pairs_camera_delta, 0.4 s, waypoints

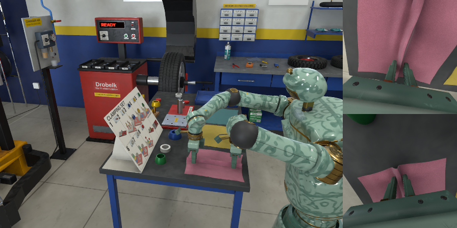R 108 218 1231, 0 91 42, 21 -41 89, 18. L 290 233 1194, 0 91 42, 22 -41 89, 19. Base. Camera 723, -1 -91 -41

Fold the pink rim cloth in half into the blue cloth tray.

R: position x=+0 y=+2 z=+2 rotation rx=+0.5 ry=+0.0 rz=-0.2 grip=-6 | L: position x=+0 y=+2 z=+1 rotation rx=-0.1 ry=+0.0 rz=+0.1 grip=-7 | base forward=+0 left=+0 turn_left=+0.0
